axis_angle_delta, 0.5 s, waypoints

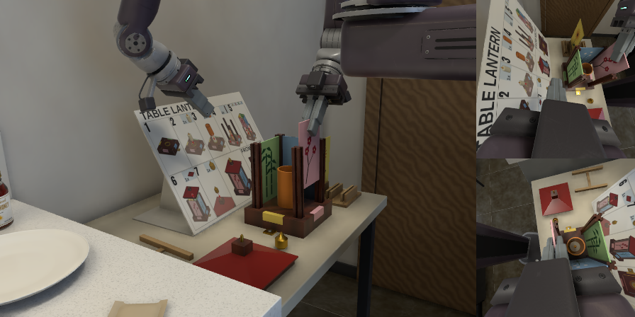R 319 38 221, -16 60 -78, 97 25 -1, 6. L 492 180 263, 4 -72 -69, -100 -6 0, 0. Base. Camera -243 681 387, 75 -60 -26, -63 -78 -3

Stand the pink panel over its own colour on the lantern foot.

right position: -0.1 -0.2 -5.5; rotation: -0.08 -0.60 0.80 1.1; gripper: 0.0
left position: 0.0 0.0 0.0; rotation: 0.61 0.51 -0.60 0.1; gripper: 0.0
base: 0.0 0.0 0.0
